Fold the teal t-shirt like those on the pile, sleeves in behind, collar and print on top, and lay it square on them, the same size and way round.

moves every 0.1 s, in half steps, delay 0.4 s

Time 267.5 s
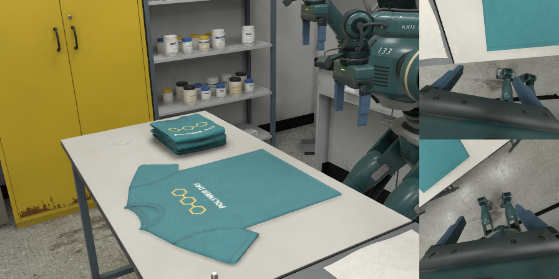C522 R578567598500600500483500598110e591526671 L579593500500600501483499599110e654545495

hold
B503501502
B510505506
B521510513
B531516519
B539520525
B546524529
B552526532
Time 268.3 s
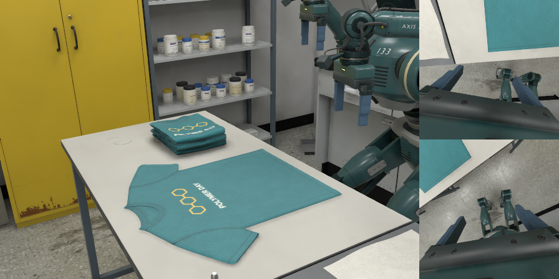C522 R576567595500600499481501598110e589526670 L578592497500600500482500598110e653545494

B556529535
B557530536
B556530536
B554528534
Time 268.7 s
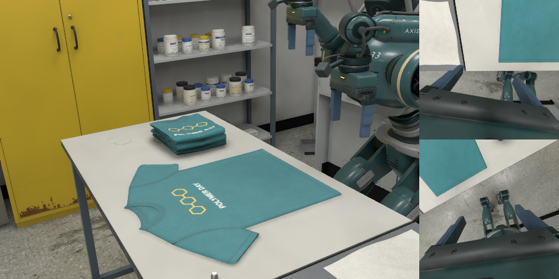C522 R562567576500600500474500596110e571526653 L572593478500600500474499597110e648545482

B551526532
B545523529
B538520525
B530515519
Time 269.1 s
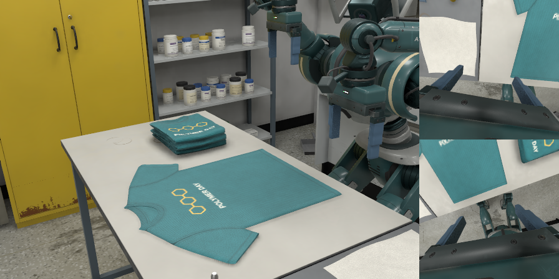C522 R545567547500600500463500593110e545526625 L566593451500600501464499593110e641545464

B520510512
B510505506
hold
hold
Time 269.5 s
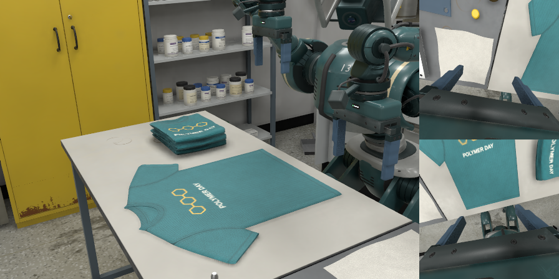C522 R535567524501600500455500590110e527526600 L564593430500600501456499590110e637545448

hold
hold
R494502498500500500460
R458512498498500503460
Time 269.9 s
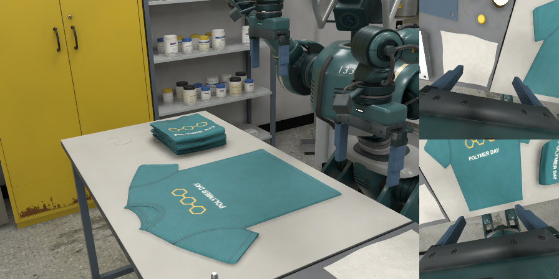C522 R533567519500600500454500589110e523526593 L563593426500600501454499589110e636545444

R420524497497500508460
R405530494497500508460
R406532492496500507460e476520503
R411532493494502508467
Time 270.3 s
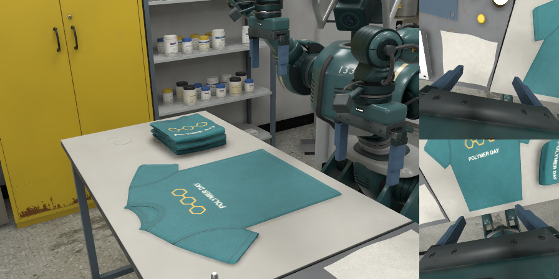C522 R532568519500600500454500589106e523526593 L564593426500600501454499589110e636545444

R412534494496500509500
R418536493496500509500
R421536492496500509500
R423538492496500509500
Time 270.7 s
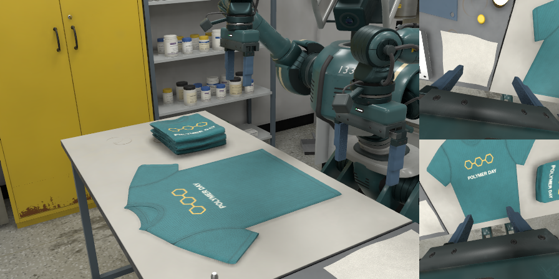C522 R511574518495600497454500589070e517531594 L563593426500600501454499589110e636545444

R427540490496500509500
R432542490496502509500
R436542491494502508500e487520494
R439544490494500508500
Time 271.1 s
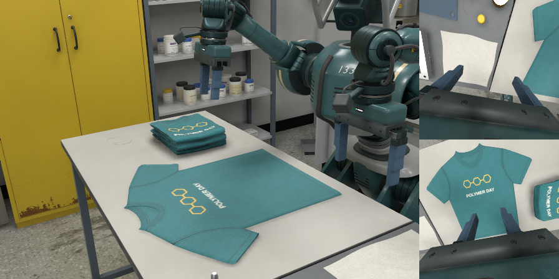C522 R493582517488599494454500589050e512537594 L563593426500600501454499589110e636545444

R442546490497500508500
R443548488498500506500
R446550487497500505500
R446552490497500505500
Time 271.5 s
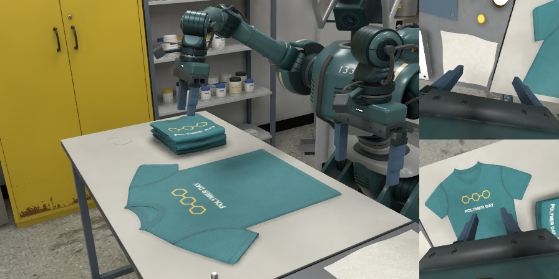C522 R478592515482598491455500589050e508542593 L563593426500600501454499589110e636545444

R449554490496500507500
R452556489497500508500
R455558489498500506500
R456560490497500505500
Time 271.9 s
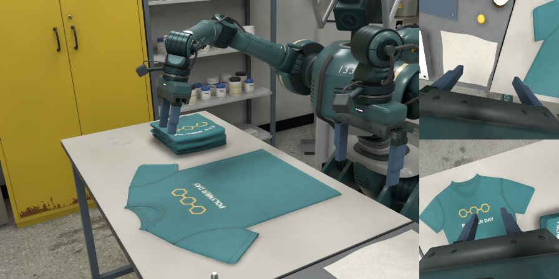C522 R466603512478597489455500589050e505550589 L563593426500600501454499589110e636545444

R459560489496500507500
R463562487496500507500
R467558488498500506500
R480536494
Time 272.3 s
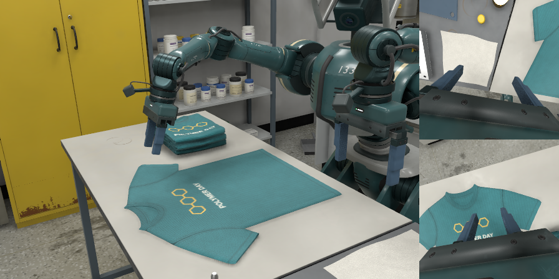C522 R455615510474596487455500589050e502558586 L563593426500600501454499589110e636545444

R494512498499500502500
hold
hold
hold
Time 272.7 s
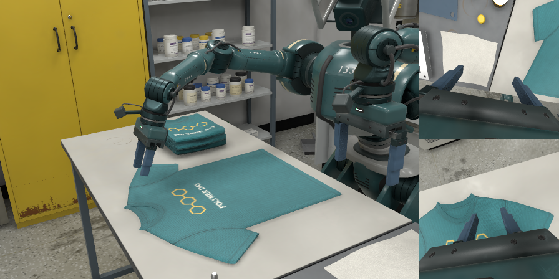C522 R447628508470594485455500589050e501567581 L563593426500600501454499589110e636545444

hold
R502498501
hold
hold
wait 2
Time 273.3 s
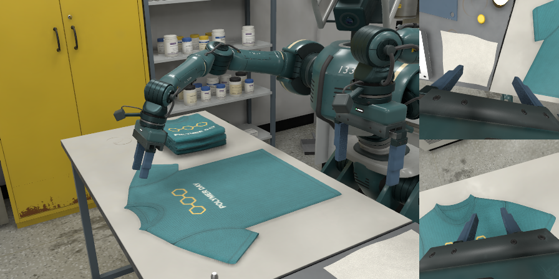C522 R447629508469594485455500589050e501568581 L563593426500600501454499589110e636545444

L503500499502498501500
L507502497502496501500
L510504492502492504500
L514504490504490505500
L519506489506488506500e526516498
L522510488507484507500e532518500
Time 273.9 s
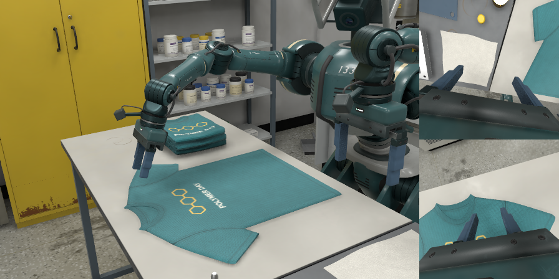C522 R447629508469594485455500589050e501568581 L564593426499600501454499589110e636546444

L521514490509482511500e533524498
L521518490511480512500e537532496
L522522493514478512500e535538495
L518526495517478511500e533546494
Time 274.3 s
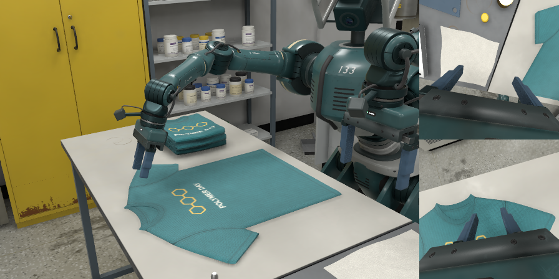C522 R447629508469594485455500589050e501568581 L567594424496600504448495585110e640549443

L512530501518480512500e531550494
L506534506520480513500e529560493
L497538512523480516500e523568491
L487540520526482515500e517572492
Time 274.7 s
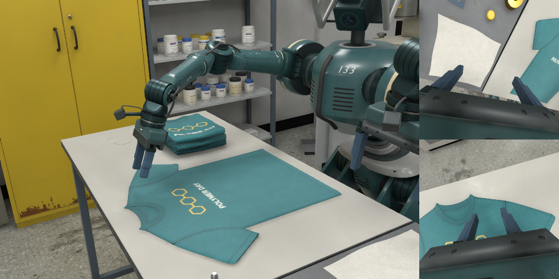C522 R447629508469594485455500589050e501568581 L571598422486598511436482575110e648556442

L475540529527486513500e502572489
L461538539527490513500e492574487
Re503494499 L449534550530492513500e482576488
L438526560530496513500e467576488
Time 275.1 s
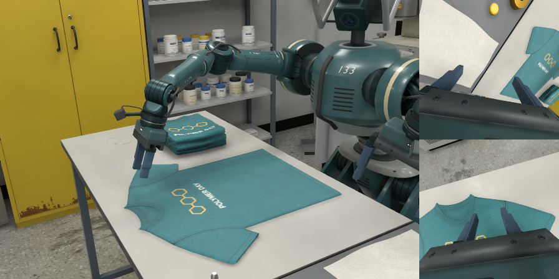C522 R447629508469594485455500589050e501568581 L572605424473593523428464560110e654569441

L426516571530502513500e451570486
L420508583529506510500e439564487
L415496597526510508500e426556488
L416484607523514506500e417544490
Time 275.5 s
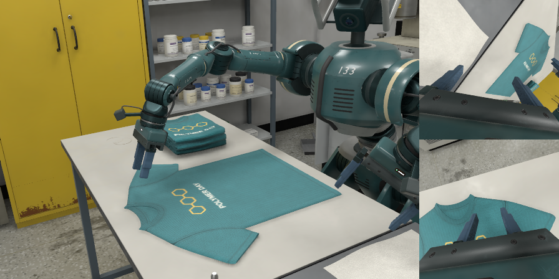C522 R447629508469594485455500589050e501568581 L564613432461583540428446544110e653586438

L419474617519518503500e406532492
L425466625516522501500e399520497
L434460634512524501500e396502500
L446458637506524499500e396488504
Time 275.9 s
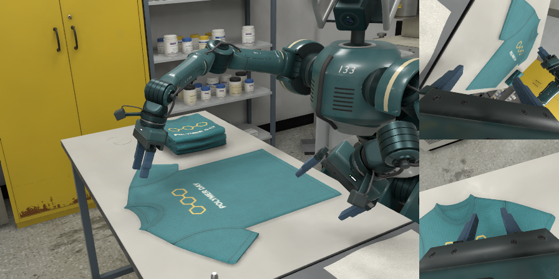C522 R447629508469594485455500589050e501567581 L547615451458569559434432533110e640600436

L460456642499526497500e391474511
L473458641493526496500e395458516
L488466636488526497500e399450524
L501474631485524494500e408444529
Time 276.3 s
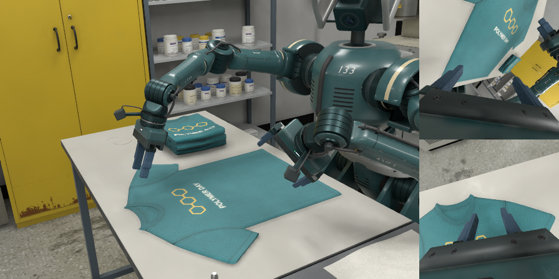C522 R447629508469594485455500589050e501567581 L531608479469561572440428535110e617604435

L509482622480522494500e413430536
Re500502500 L518494609475518495500e425424539
L523504598472516495500e438420542
L527510586469514496500e443422548
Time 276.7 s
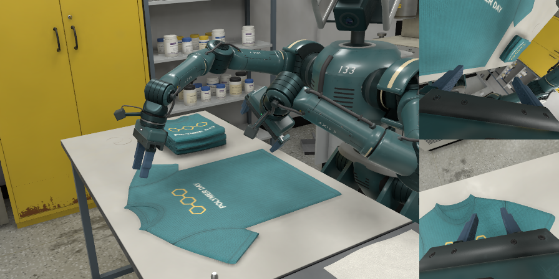C522 R447629508469594485455500589050e501567581 L525599510486566574447432551110e593596439

L530518571469510496500e454424551
L528524555468506498500e464422553
L525528541467504499500e473424554
L523530530468504500500e479434553
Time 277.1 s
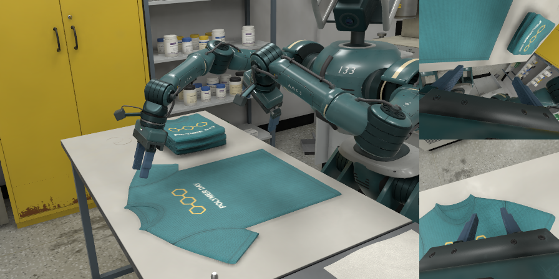C522 R447629508469594485455500589050e501568581 L529598535499580561453446570110e576579448

L522532522470502501500e484440552
L517530514473500501500e490444551
L513528506474498502500e495450547
L510524500476496503500e496458541
